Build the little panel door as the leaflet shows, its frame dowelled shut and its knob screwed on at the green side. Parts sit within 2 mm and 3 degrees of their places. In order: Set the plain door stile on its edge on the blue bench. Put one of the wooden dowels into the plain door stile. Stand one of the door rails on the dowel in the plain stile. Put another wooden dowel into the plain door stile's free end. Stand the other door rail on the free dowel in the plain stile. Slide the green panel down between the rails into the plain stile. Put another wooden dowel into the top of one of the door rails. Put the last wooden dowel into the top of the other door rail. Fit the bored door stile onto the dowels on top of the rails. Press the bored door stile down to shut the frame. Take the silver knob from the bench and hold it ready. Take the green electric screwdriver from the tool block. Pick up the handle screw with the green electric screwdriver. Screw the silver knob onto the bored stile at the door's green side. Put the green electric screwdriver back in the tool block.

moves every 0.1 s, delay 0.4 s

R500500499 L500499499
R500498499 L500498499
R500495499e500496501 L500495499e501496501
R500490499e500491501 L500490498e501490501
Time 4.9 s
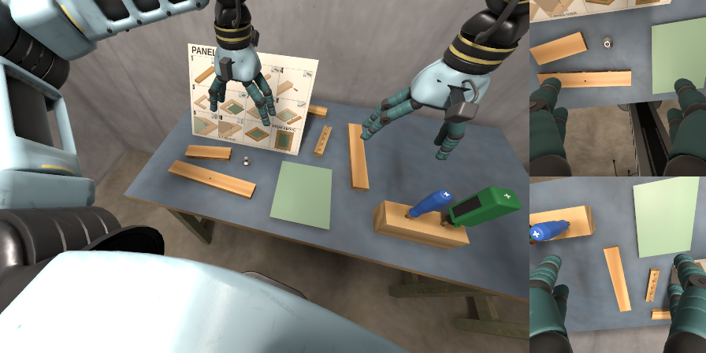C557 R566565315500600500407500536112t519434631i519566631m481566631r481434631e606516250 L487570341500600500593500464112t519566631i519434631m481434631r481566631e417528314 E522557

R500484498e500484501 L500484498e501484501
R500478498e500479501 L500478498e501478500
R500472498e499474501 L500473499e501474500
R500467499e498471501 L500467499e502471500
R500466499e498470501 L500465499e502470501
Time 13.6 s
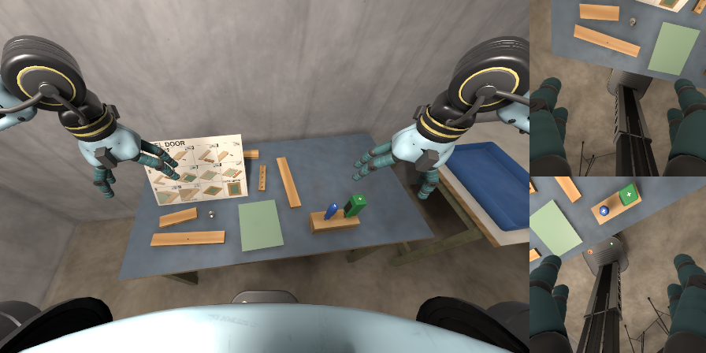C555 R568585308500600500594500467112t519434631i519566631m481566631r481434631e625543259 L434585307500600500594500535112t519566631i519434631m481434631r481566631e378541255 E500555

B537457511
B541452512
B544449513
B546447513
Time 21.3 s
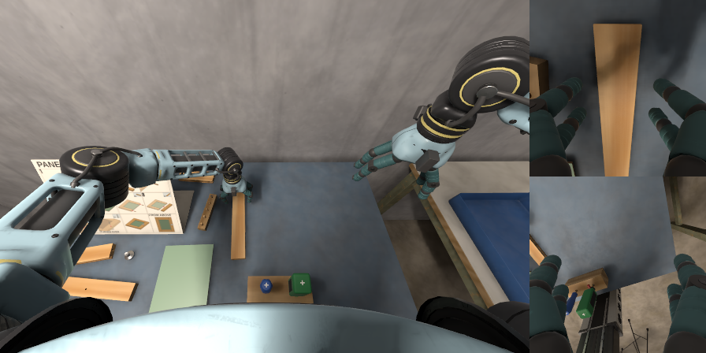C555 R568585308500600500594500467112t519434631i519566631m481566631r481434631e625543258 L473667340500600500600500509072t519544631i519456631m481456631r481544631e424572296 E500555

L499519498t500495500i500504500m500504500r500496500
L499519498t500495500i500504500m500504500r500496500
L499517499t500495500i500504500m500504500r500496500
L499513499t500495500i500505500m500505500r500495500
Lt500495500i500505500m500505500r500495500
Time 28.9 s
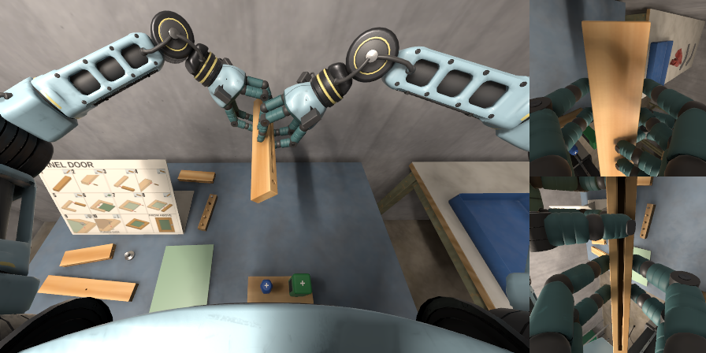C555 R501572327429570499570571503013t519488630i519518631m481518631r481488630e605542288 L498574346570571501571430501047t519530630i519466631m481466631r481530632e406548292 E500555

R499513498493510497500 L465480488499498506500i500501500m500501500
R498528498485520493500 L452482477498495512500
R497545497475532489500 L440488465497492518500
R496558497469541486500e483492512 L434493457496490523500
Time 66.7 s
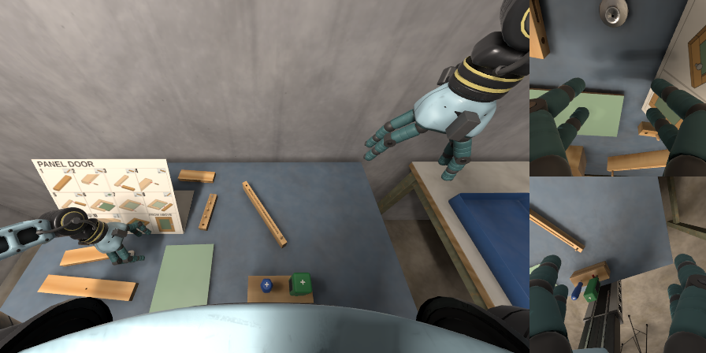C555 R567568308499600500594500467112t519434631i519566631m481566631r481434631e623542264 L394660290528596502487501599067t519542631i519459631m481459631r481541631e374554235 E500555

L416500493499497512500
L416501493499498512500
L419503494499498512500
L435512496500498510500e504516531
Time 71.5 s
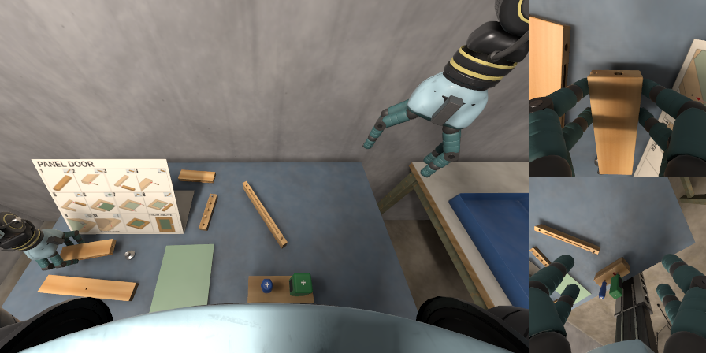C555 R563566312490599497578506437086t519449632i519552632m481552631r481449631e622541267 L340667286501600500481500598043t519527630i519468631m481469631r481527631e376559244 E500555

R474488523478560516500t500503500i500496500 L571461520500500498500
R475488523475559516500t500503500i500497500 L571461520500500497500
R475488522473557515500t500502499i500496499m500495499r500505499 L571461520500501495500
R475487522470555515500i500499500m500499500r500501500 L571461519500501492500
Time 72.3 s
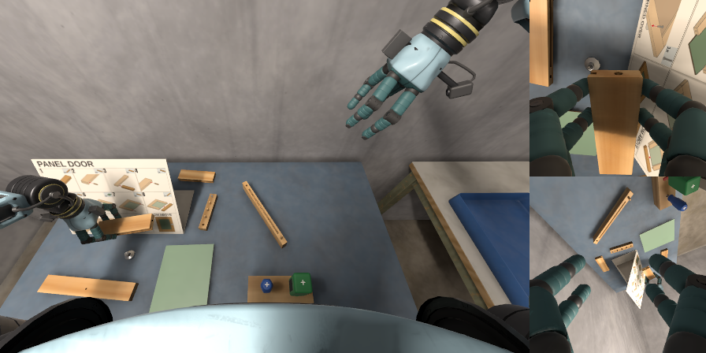C555 R545558326454589495462476411063t519460631i519539631m481539631r481461631e616539275 L382643300501600501482500598043t519527630i519468631m481469631r481527631e374552232 E500555

R483491514474535512500i500501500 L571462519501503485500
R489495508483523508500 L571462519501503485500
R495497504 L571462519501503485500e506496537
L571462519500503485500e508494540
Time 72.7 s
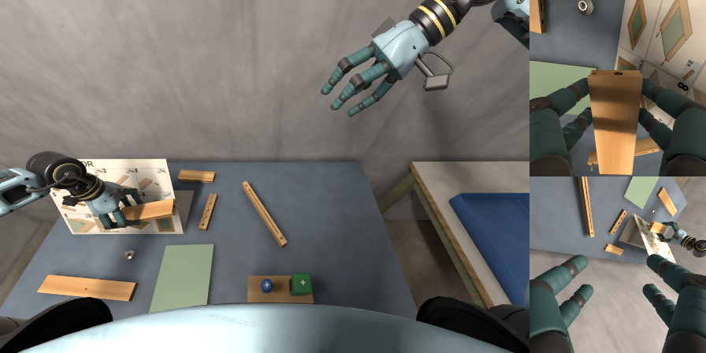C555 R536554333438578495429442459060t519462631i519538631m481537631r481463631e614538278 L403631307512599501484501599043t519527630i519468631m481469631r481527631e374552237 E500555

R500499499 L571462519500503485500e510493542
L571463519500503486500e514494543
L571462519501503486500e517493543
L571462520501503485500e520492544
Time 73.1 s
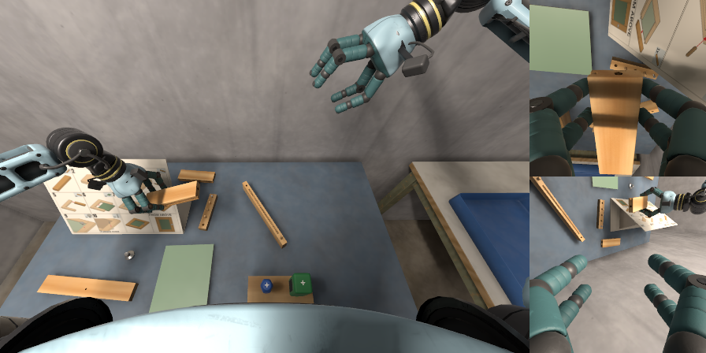C555 R531552337430571498429430497062t519461631i519539631m481538631r481461631e613538280 L425619313526597502487501599043t519527630i519468631m481469631r481527631e375552246 E500555

L571462519501503485500
L571462519501503485500
L571462519501503485500
L572461520501503485500
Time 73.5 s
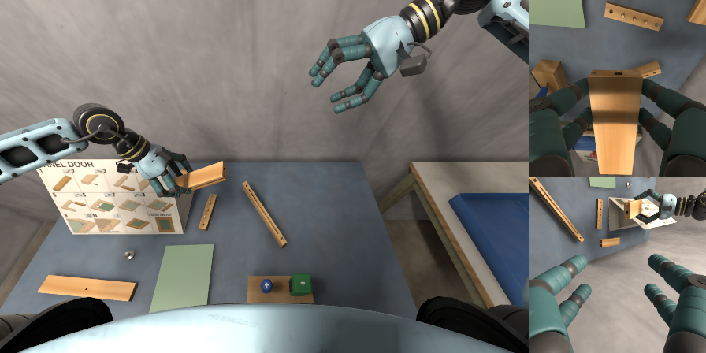C555 R531552337429571499429429498062t519461631i519539631m481538631r481461631e613538279 L447608320539592502490502599043t519527630i519468631m481469631r481527631e378550259 E500555

L572462520501503485500
L572462519501503485500
L569463518501503486500
L561467516501502487500
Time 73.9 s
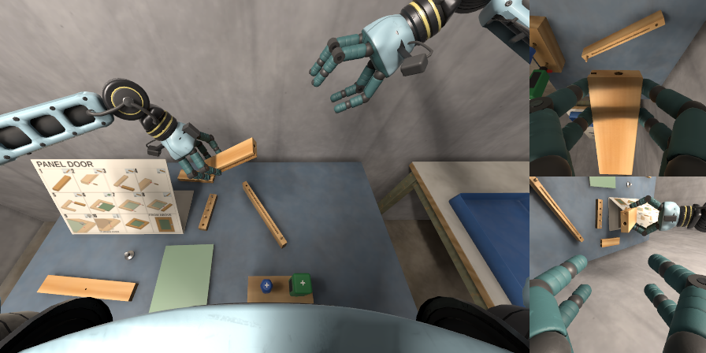C555 R531552337429571499429429498062t519461631i519539631m481538631r481461631e613538279 L468596327552585502494502600043t519527630i519468631m481469631r481527631e385547272 E500555

L550473513500502489500
L533482508
hold
hold
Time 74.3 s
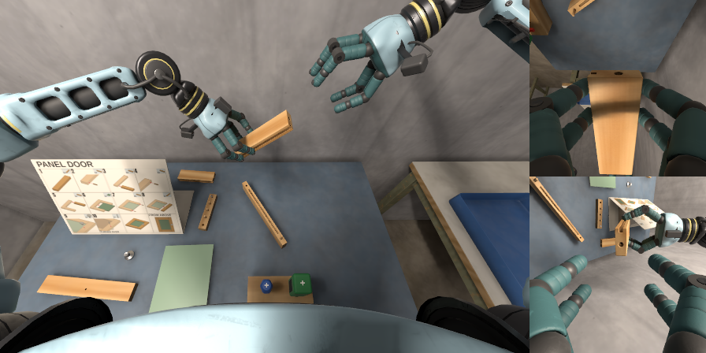C555 R531552337429571499429429498062t519461631i519539631m481538631r481461631e613538279 L490585334564577501497501600043t519527630i519468631m481469631r481527631e396546284 E500555

hold
hold
hold
hold
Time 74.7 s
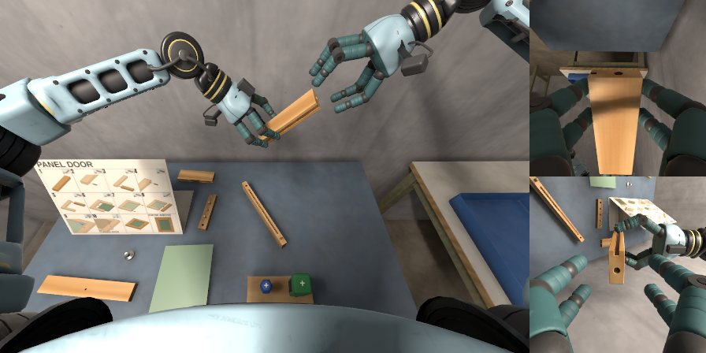C555 R531552337429571499429429498062t519461631i519539631m481538631r481461631e612538279 L503578337570571500499501600043t519527630i519468631m481469631r481527631e404546290 E500555

hold
hold
L498500498
hold
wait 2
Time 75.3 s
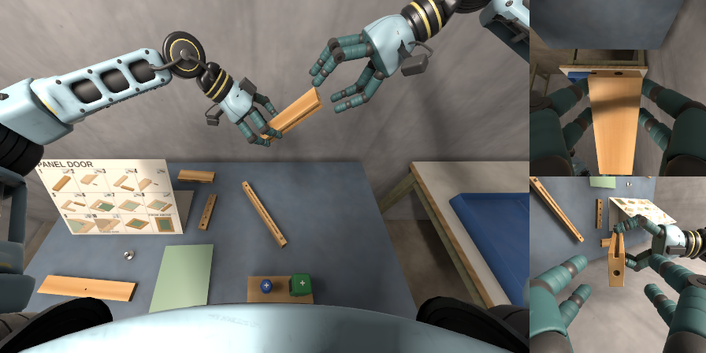C555 R531552337429571499429429498062t519461631i519539631m481538631r481461631e612538279 L503577338571571500499501600043t519527630i519468631m481469631r481527631e404546291 E500555

hold
R492508499t500505500i500495500m500495500r500505500
R485516500499500501500e496500505
R478523500t500505500m500495500e495503507
R475525500t500505500i500495500m500495500r500505500
R474526499t500505500i500495500m500495500r500505500
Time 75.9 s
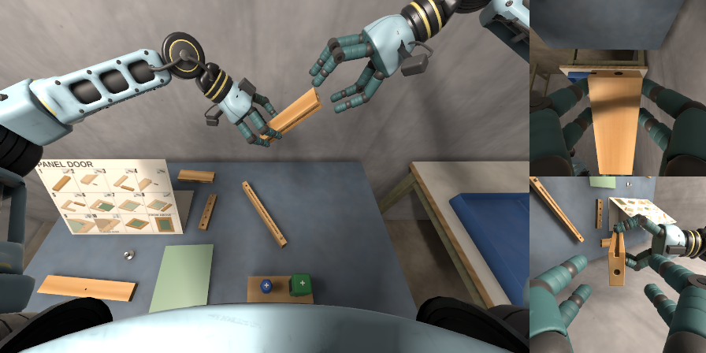C555 R531552337429571499429429498062t519461631i519539631m481538631r481461631e613538279 L503578338571571500499501600043t519527630i519468631m481469631r481527631e404546291 E500555

R473526498t500505500i500495500m500495500r500505500
R474525498t500505500i500495500m500495500r500505500
R476522498t500505500i500495500m500495500r500505500
R483515498t500505500i500495500m500495500r500505500
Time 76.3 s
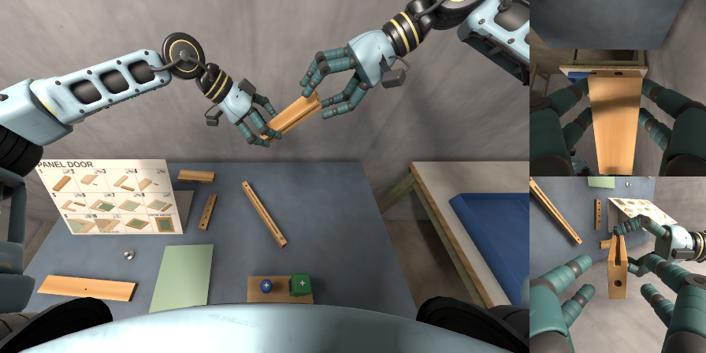C555 R526558338429570498430429499051t519467631i519534631m481534631r481466631e611539281 L503578338571571500499501600043t519527630i519468631m481469631r481527631e404546291 E500555

Rt500505500i500494500m500495500r500506500 Lt500473490i500543480
Rt500505500i500494500m500495500r500506500
Rt500505500i500494500m500495500r500506500
Rt500505500i500494500m500495500r500506500
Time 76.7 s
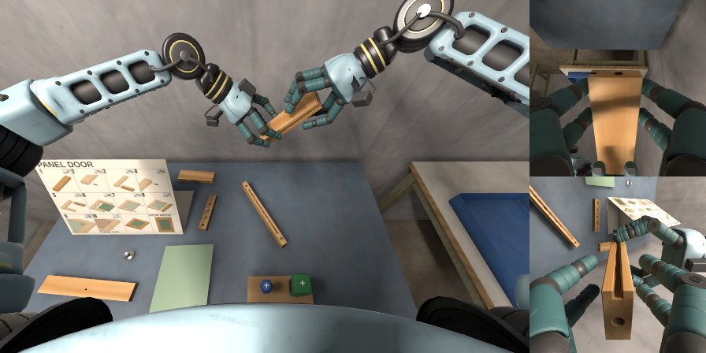C555 R518566337429570498430429499040t519473631i519529631m481528631r481471631e609541284 L503578338571571500499501600043t519527630i519468631m481469631r481527631e404546291 E500555

Rt500505500i500494500m500495500r500506500
Rt500505500i500494500m500495500r500506500
Rt500505500i500494500m500495500r500506500
Rt500501500i500497500m500495500r500506500
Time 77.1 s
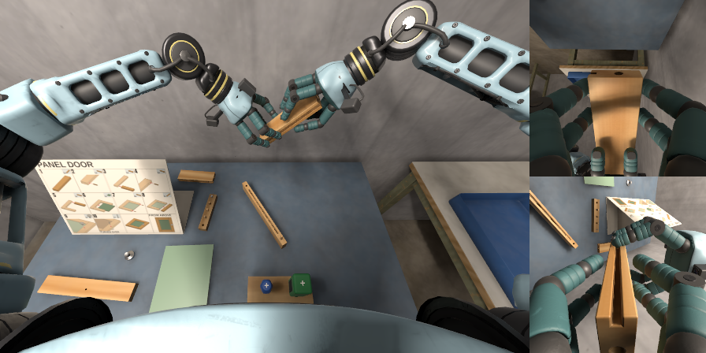C555 R515568337429570498430429499027t519479631i519522631m481523631r481478631e608541284 L503578338571571500499501600043t519527630i519468631m481469631r481527631e404546290 E500555

Rt500505498i500491497m500493498r500508497
Rt500516493i500475488m500477489r500524488
Rt500526486i500462476m500464477r500537476
Rt500528484i500459471m500460473r500540471
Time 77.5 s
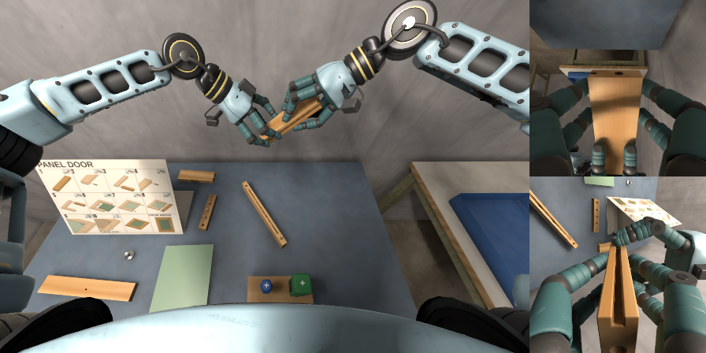C555 R515568337429570498430429499017t519484632i519517632m481517631r481484632e608541284 L503578338571571500499501600043t519527630i519468631m481469631r481527631e404546290 E500555

hold
Lt500479493i500534487m500535486r500467486
Rr500539472 Lt500493498i500512497m500513497r500488497
L499499499t500501500i500499500m500499500r500501500
L498498499t500503500i500497500m500497500r500503500
Lt500505500i500495500m500495500r500505500
Lt500514500i500488500m500489500r500514500
L498497498t500513501m500489500
L491490498t500508501i500495500m500495500r500509500
R500501498501498500500 L480482497501501501500
R499506494508491498500 L463479491506507505500i500502500
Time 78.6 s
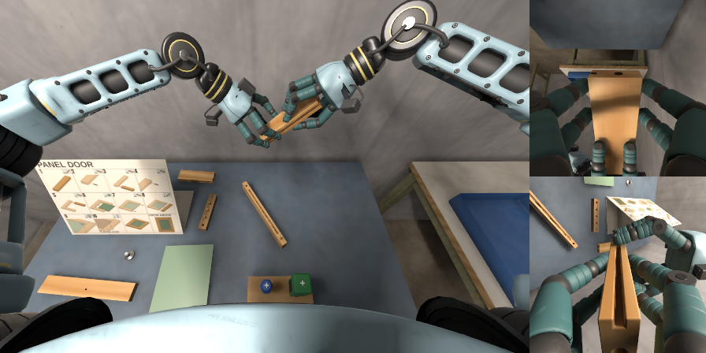C555 R515568337428570498430428499013t519486630i519515631m481515631r481486631e608541284 L503578338571571500499501600050t519531630i519465631m481465631r481531631e404546290 E500555

R499513490516481496500 L448480483511515511500e478485481
R498521484526469492500 L436484473517524517500
R498527480533460490500 L429489466520531522500
R498531478537454489500 L425492462521535525500
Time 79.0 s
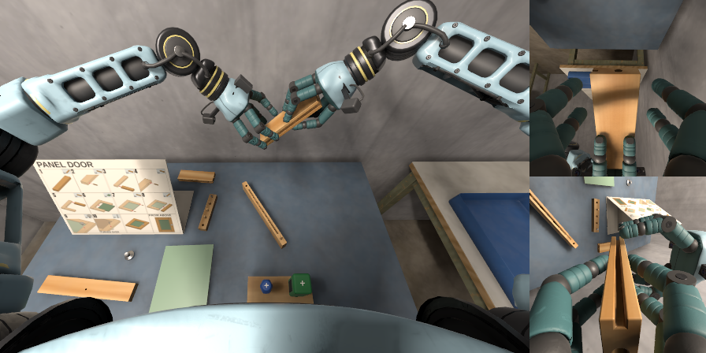C555 R515568337429570498430429499013t519486630i519515631m481515631r481486631e608542284 L501575337571571500499501600070t519542631i519456631m481457631r481542631e402545289 E500555

R498533477538451488500 L424494461520538527500
R498534477537449488500 L423495461518539527500
R498534477536447488500e497506504 L423495461515541528500
R498534476534445489500e495504505 L423495461512542528500
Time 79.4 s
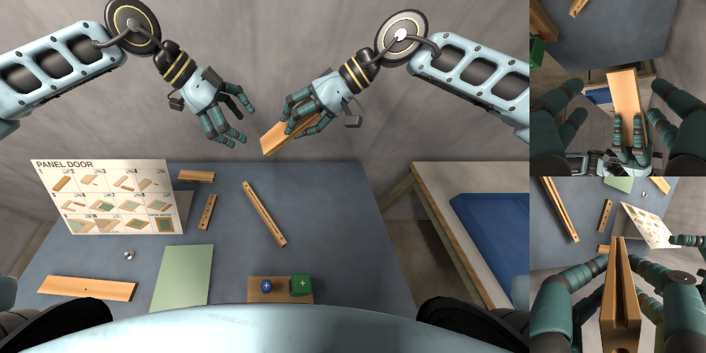C555 R515573334434575496431437464013t519486630i519515631m481515631r481486631e608543285 L483570331560580498520488597068t519542631i519458631m481457631r481542631e394541282 E500555

R498534476532444489500 L425495462510541527500
R498534476529443488500 L434496466508537524500
R498534476528442488500 L446497471505530521500
R498534477525441488500t500526486m500461473 L464498481503520515500
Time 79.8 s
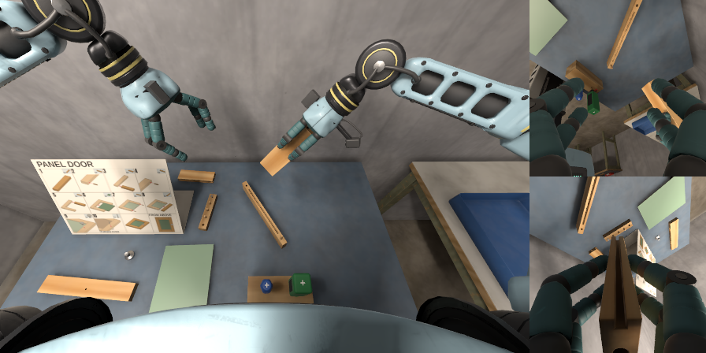C555 R515584327446584496460470414013t519486630i519515631m481515631r481486631e608546286 L459569319534594498560480577068t519542631i519458631m481457631r481542631e386539271 E500555

R499534477523441489500 L481498489
R499534477521440489500 L493499495500505504500
R499534477519439489500e484505512
R499534476516438488500e482502514
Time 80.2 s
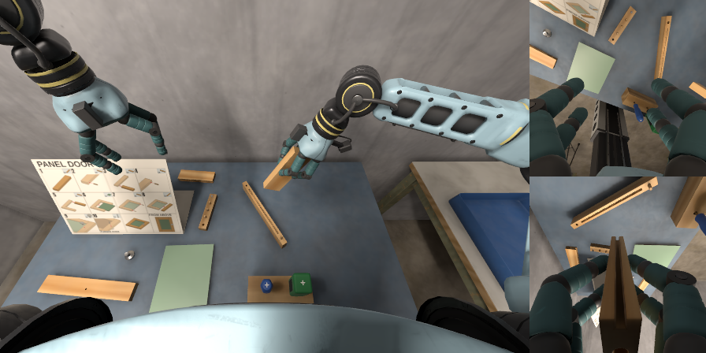C555 R515596320459591496517504402013t519486630i519515631m481515631r481486631e606547288 L437568308508600499589493545068t519542631i519458631m481457631r481542631e380540261 E500555

R498534476514438488500
R498534476512437488500
R498535477510437488500
R499537477508438488500
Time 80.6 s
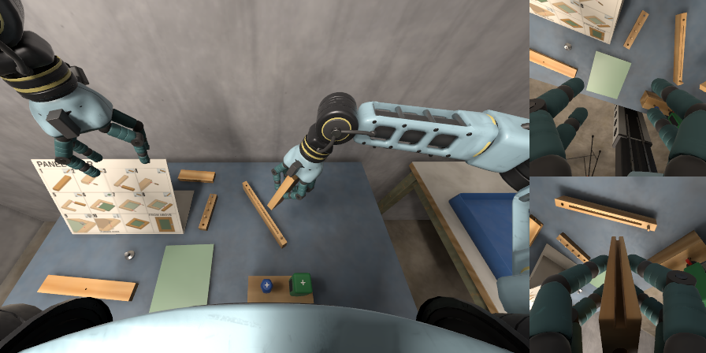C555 R515607313473596497574519435013t519486630i519515631m481515631r481486631e602550291 L432568306500600500593500536068t519542631i519458631m481457631r481542631e379540258 E500555

R499539478506442489500
R500540483504456491500
R500538489502472495500
R500528494
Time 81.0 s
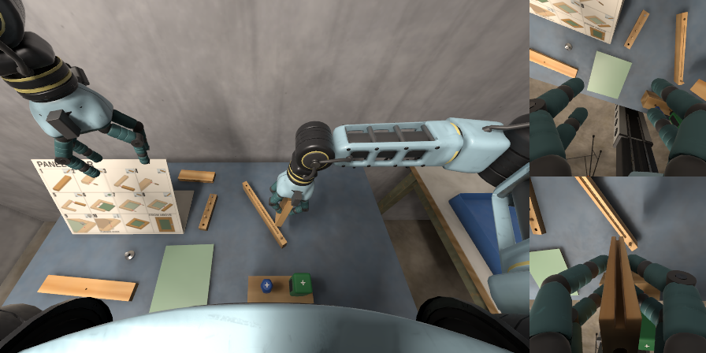C555 R514618306488599497599512499013t519486630i519515631m481515631r481486631e596551295 L432568306500600500593500536068t519542631i519458631m481457631r481542631e379540258 E500555

R501515497501495499500
hold
hold
hold
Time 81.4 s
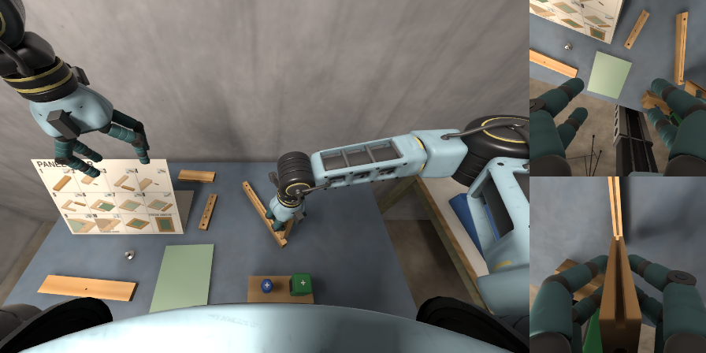C555 R514631301499600499587501550013t519486630i519515631m481515631r481486631e589555299 L432568306500600500593500536068t519542631i519458631m481457631r481542631e379540258 E500555

hold
hold
hold
R502499500 L502499499
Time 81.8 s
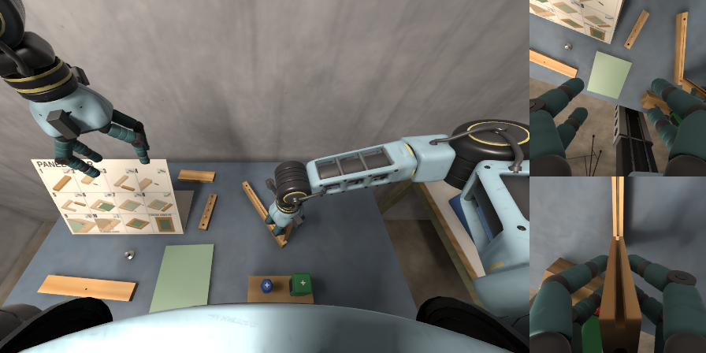C555 R514634300500600500584500554013t519486630i519515631m481515631r481486631e587557299 L432568306500600500593500536068t519542631i519458631m481457631r481542631e379540258 E500555

hold
hold
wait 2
R501504499
R501508498500500499500
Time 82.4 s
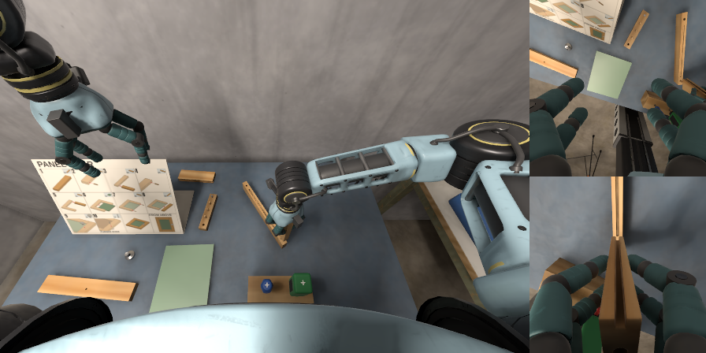C555 R515634301500600500584500553013t519486630i519515631m481515631r481486631e588557299 L433568306500600500593500536068t519542631i519458631m481457631r481542631e379540258 E500555

R501512498
R500513498
R500514499
R500514499
R501514499
R501515499
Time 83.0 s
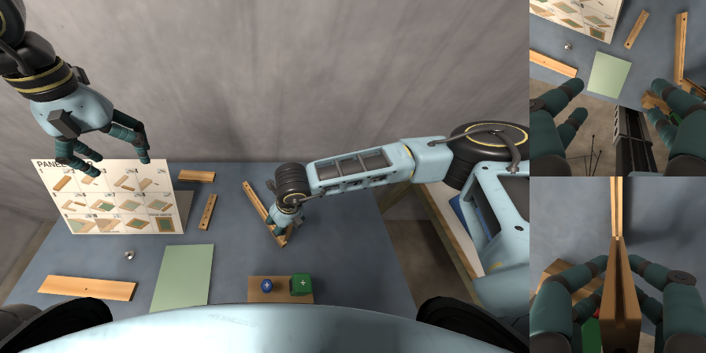C555 R515636300501600500585499553013t519486630i519515631m481515631r481486631e587558299 L433568306500600500593500536068t519542631i519458631m481457631r481542631e379540259 E500555

R502516499e496504501
R502518499t500525487m500461472e495505501
R501519499e497508500
R501519499t500527485i500460472m500461474e497508500
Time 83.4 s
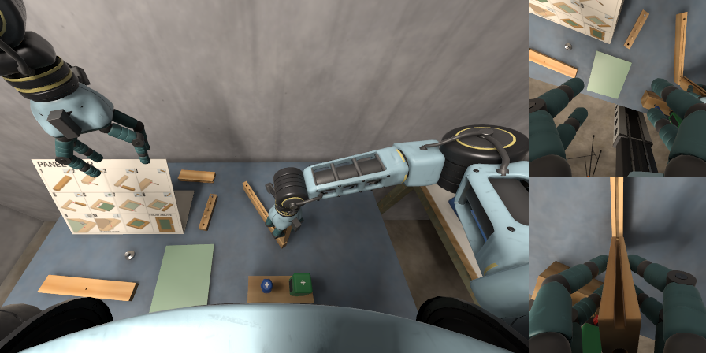C555 R514640301501600500585499553013t519486630i519515631m481515631r481486631e586560300 L433568306500600500593500536068t519542631i519458631m481457631r481542631e379540259 E500555

R501516499500500500500e498510499
Re497506500
hold
hold
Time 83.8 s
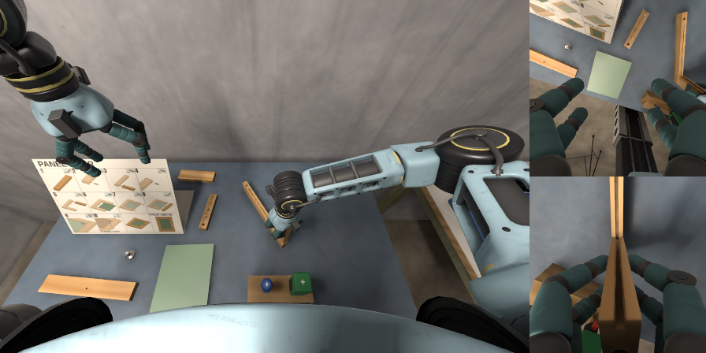C555 R514643301501600500585499553013t519486630i519515631m481515630r481486631e585561300 L433568306500600500593500536068t519542631i519458631m481457631r481542631e379540259 E500555

R502505499
R502501499
R502500499
hold
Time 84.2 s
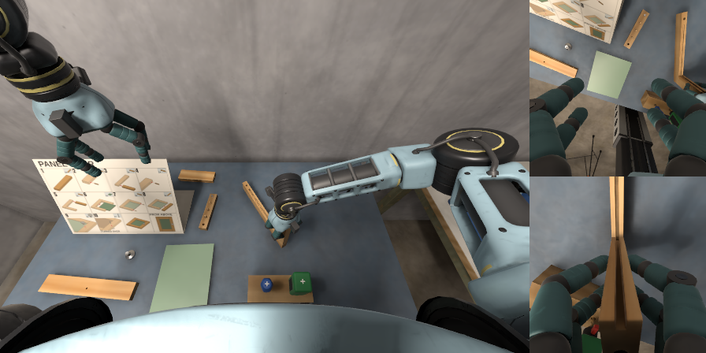C555 R514645301501600501585498553013t519486630i519515631m481515630r481486630e585562301 L433568306500600500593500536068t519542631i519458631m481457631r481542631e379540260 E500555

R501500499
hold
hold
hold
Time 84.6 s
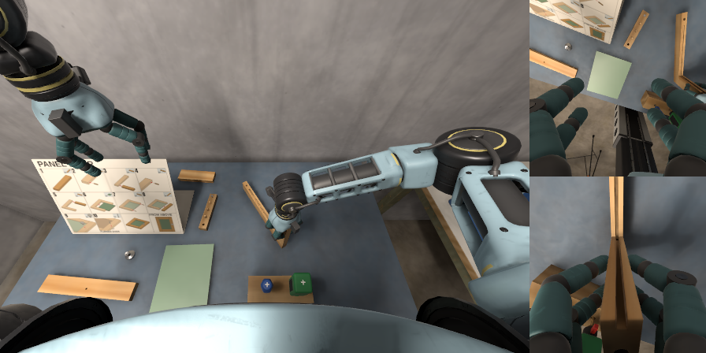C555 R515644301501600500585499553013t519486630i519515631m481515631r481486631e585561300 L433568306500600500593500536068t519542631i519458631m481457631r481542631e380540259 E500555

R501500499t500520489i500468481m500469482r500531481 L503514500500502500500t500494500i500506500m500506500r500494500
R501499499t500507497i500488495m500488495r500512495 L505530502500505500500t500488500i500512500m500512500r500488500
Rt500499500i500501500m500501500r500499500 L506549504500507500500t500488500i500512500m500512500r500488500
R501496499t500497500i500503500m500503500r500497500 L507562506500509500500t500488500i500512500m500512500r500488500
R501486499t500495500i500505500m500505500r500495500 L508571506501510500500t500488500i500512500m500512500r500488500e499516500
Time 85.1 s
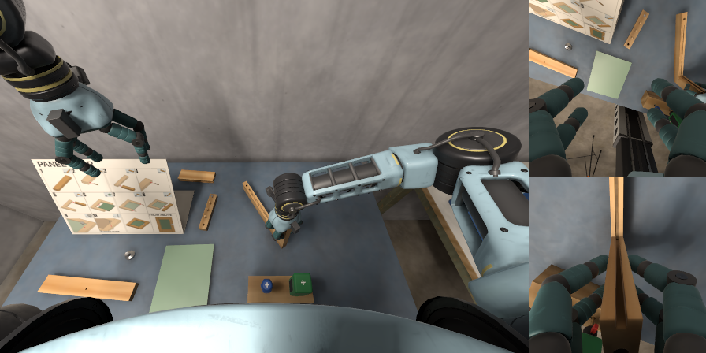C555 R515644301501600500585499553013t519486630i519515631m481515631r481486631e585561300 L433568306500600500593500536068t519542631i519458631m481457631r481542631e379540259 E500555

R501473499t500490501i500510500m500510500r500489500 L509575507501512500500t500497499i500505499m500505499r500495499e500516503
R501461499i500508500m500508500 L509577507501512500500t500487496i500519494m500519494r500481494e502515506
R501454499i500505500m500505500r500493500 L510577506501512500500t500497499i500503499m500504499r500497499
R502450499r500498500 L509577507501512499500t500487497i500517495m500518495r500482495
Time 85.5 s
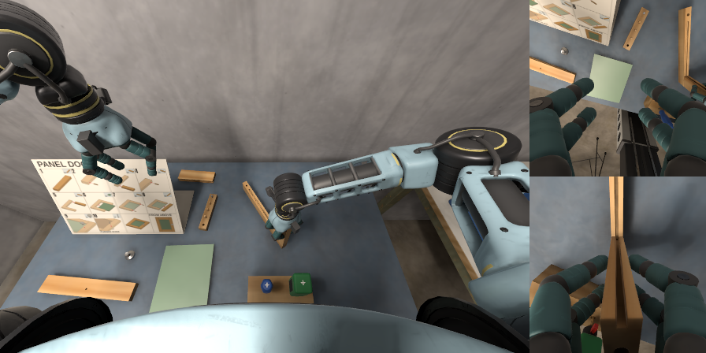C555 R515644300501600500585499553018t519484630i519518631m481518631r481484631e585561299 L434580307500600499595500531044t519530631i519469631m481469631r481531631e379544258 E500555

R505448499 L509577507501512499500t500503502i500496503m500497503r500503503
R520445501 L509578507501512500500t500494499i500509498m500510498r500490498
R536442504500501500500 L509578507501512500500t500506502i500493503m500492503r500508503
R551440506500505500500 L509578507501512500500e515522523
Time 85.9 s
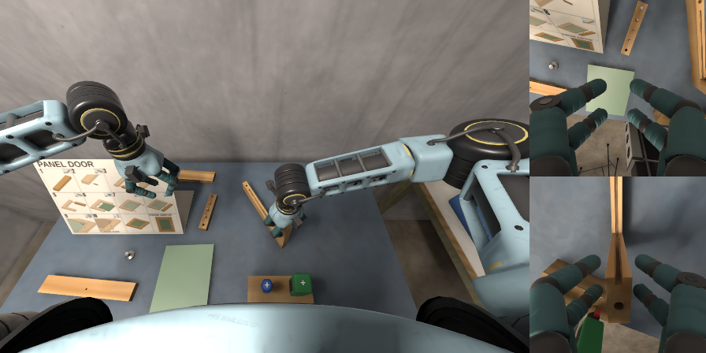C555 R515634301501600501585499553035t519475631i519526631m481526631r481474631e587556299 L436604310500600499598501519019t519518629i519483628m481483628r481517628e379549260 E500555

R559439506500511500500 L510577507501511500500
R562438506499521500500 L509576506502511500500
R562438506499529500500 L508573506502510500500
R562438507499536500500 L505564504502508500500
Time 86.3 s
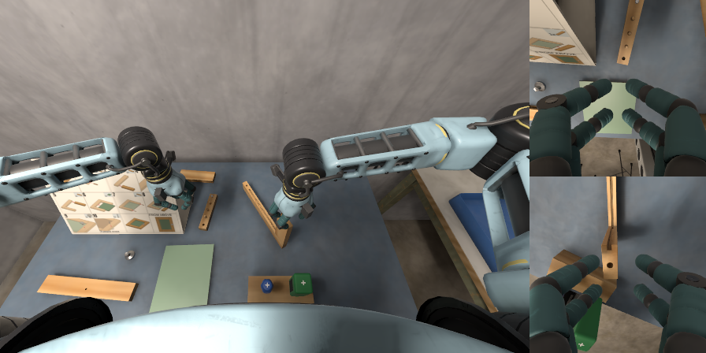C555 R519617301501600501585499553035t519474631i519526631m481526631r481474631e594548296 L439628313500600499600500506012t519515629i519487629m481488629r481513629e382555265 E500555

R562439507499540500500 L503552502
R562439507499542500500 L501534501
R561440506499542500500e520493461 L501518500501501499500
R554446505499537499500e514493470
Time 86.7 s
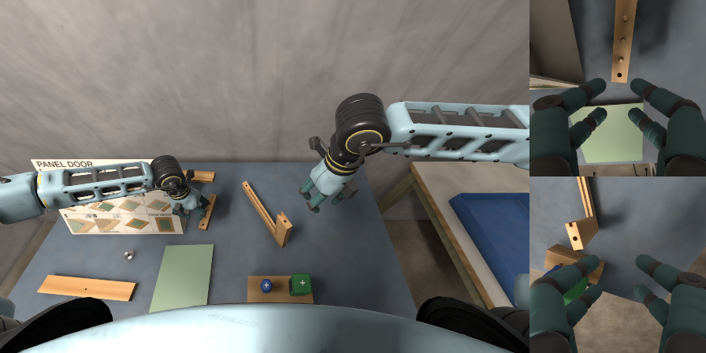C555 R537598304500600501593500538036t519474631i519526631m481526631r481474631e610541283 L441652315500600499600500494024t519520631i519480631m481480631r481520631e387563273 E500555

R544456503499531499500e509494478
R528471501499520499500
hold
R506493500500505499500
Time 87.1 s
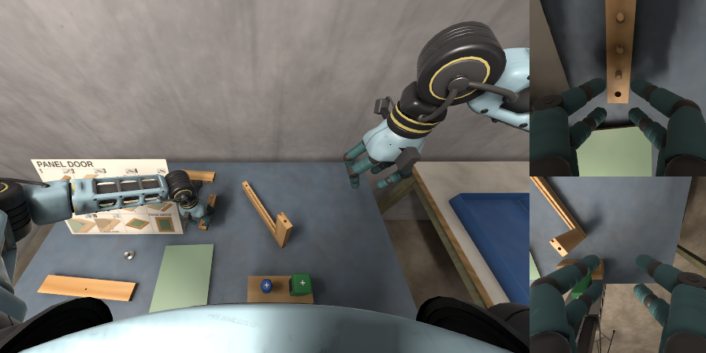C555 R556579307499600501600501495036t519474631i519526631m481526631r481474631e620539268 L442665316500600500599500490024t519520631i519480631m481480631r481520631e391569276 E500555

hold
hold
hold
hold
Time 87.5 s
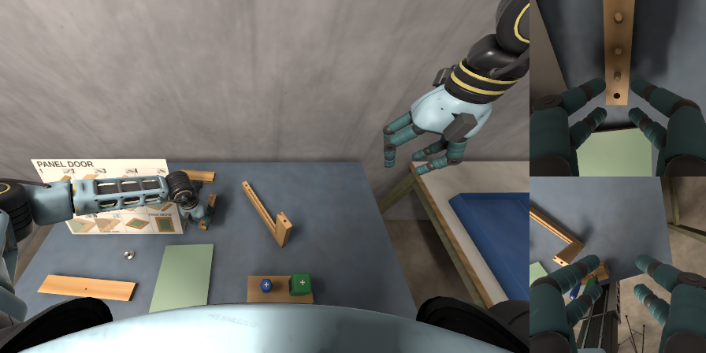C555 R567568308499600500595501469036t519474631i519526631m481526631r481474631e623538262 L442666316500600500599500490024t519520631i519480631m481480631r481520631e391569276 E500555

hold
R499500499 L499500500
hold
hold
R499500498 L499500499
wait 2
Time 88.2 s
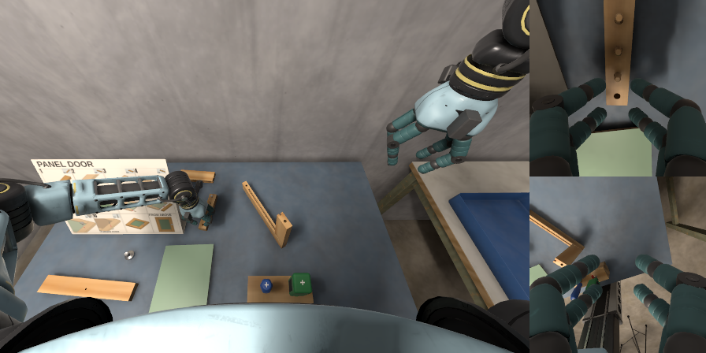C555 R567567309500600500595500468036t519474631i519526631m481526631r481474631e623537262 L442666316500600500599500490024t519520631i519480631m481480631r481520631e391569276 E500555

hold
R500500499 L500504499t500496500i500504500m500505500r500496500
L501509499
L501512499t500496500r500496500
L501513499t500496500i500504500m500505500r500496500
L500509499t500496500i500504500m500505500r500496500
Lt500496500i500504500m500505500r500496500
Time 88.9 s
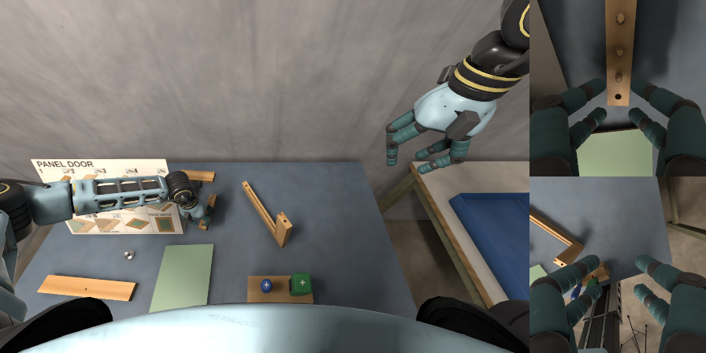C555 R567568308500600500595500468036t519474631i519526631m481526631r481474631e623537262 L442666316500600500599500490023t519520631i519480631m481480631r481520631e391569276 E500555

Lt500496500i500504500m500505500r500496500
Lt500496500i500504500m500505500r500496500
L500500499t500496500i500504500m500505500r500496500
Lt500498500i500502500m500505500r500496500
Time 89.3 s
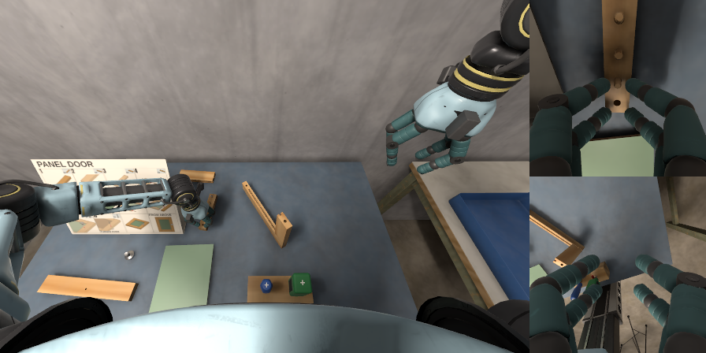C555 R567568308500600500595500468036t519474631i519526631m481526631r481474631e623537262 L442670316500600500599500490013t519514631i519485631m481486631r481515631e393571277 E500555

Lt500501500i500499500m500504500r500496500
Lr500496500
Lt500499500i500501500m500501500r500499500
Lt500495498i500507497m500506497r500495497
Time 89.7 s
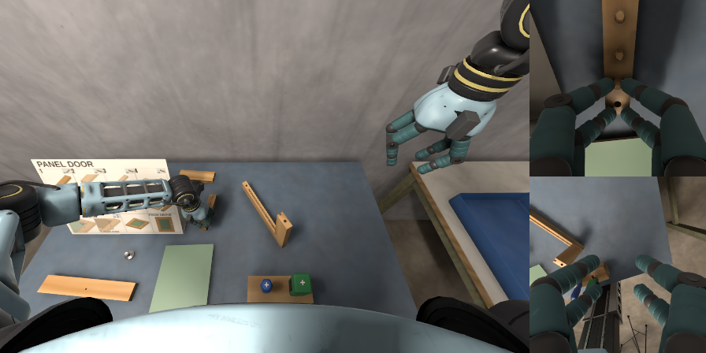C555 R567568308500600500595500468036t519474631i519526631m481526631r481474631e623537262 L442671316500600500599500490005t519510631i519489631m481492631r481511631e393572277 E500555

Lt500491497i500513495m500511494r500490495
Lt500490496i500516493m500515492r500486493
hold
Li500514494m500513493
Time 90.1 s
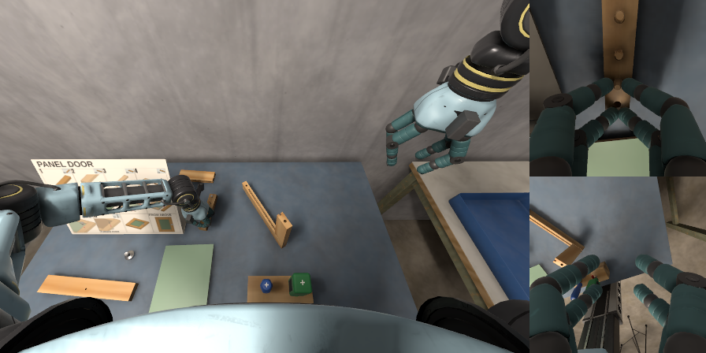C555 R567568308500600500595500468036t519474631i519526631m481526631r481474631e623537262 L442671316500600500599500490007t519511631i519488631m481494631r481508631e393572277 E500555

hold
hold
L502485500
L505470503500499500500
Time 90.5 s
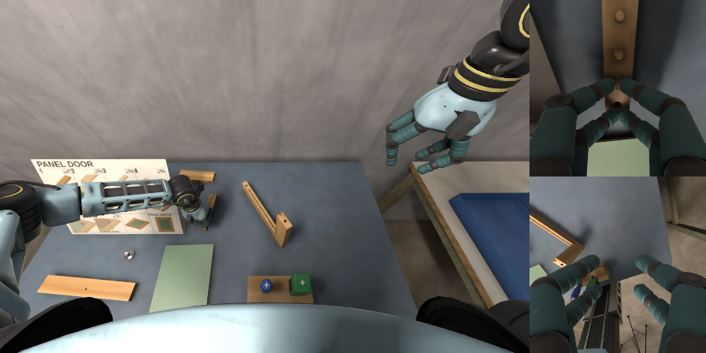C555 R567568308500600500595500468036t519474631i519526631m481526631r481474631e623537262 L442671316500600500599500490003t519509631i519490631m481496630r481507630e393572277 E500555

L516456512500498500500
L529452523500496500500
L543457534500494500500e528490531
L552465542500493501500
L558477547500492501500
L562487548500492500500
